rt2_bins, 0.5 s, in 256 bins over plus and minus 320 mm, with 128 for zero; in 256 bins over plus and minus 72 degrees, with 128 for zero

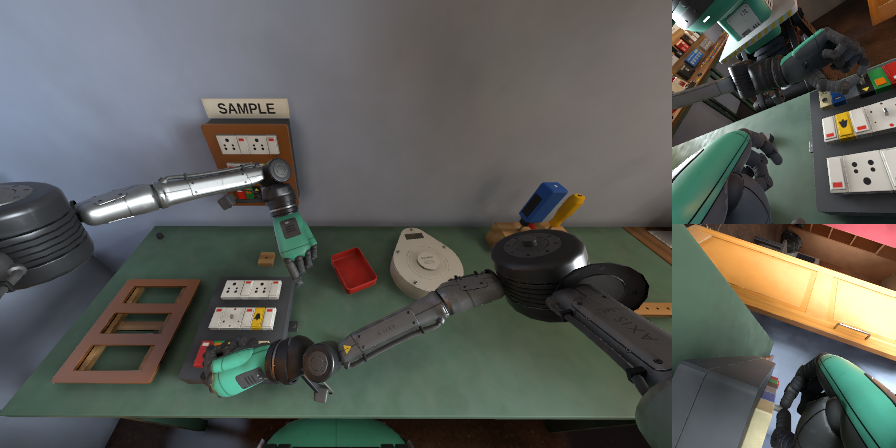R 276 221 67, 62 70 -36, -73 68 6, 0, tips 17 37 106, 19 53 108, 7 43 67, -10 41 60, -22 40 54. L 435 100 97, -1 0 -100, 91 42 0, 43, tips 15 -7 119, 15 -87 120, 6 -44 75, -10 -40 66, -22 -39 59. Base. Head 0 38. Camera 133 0 538, 72 0 -69, 0 -100 0

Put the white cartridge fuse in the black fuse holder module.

0 128 128 127 128 128 128 255 128 128 128 128 128 128 128 128 128 128 128 128 128 128 128 128 128 128 128 128 128 140 128 128 128 128 128 128 128 128 128 128 128 128 128 128 128 128 128 128 128 128
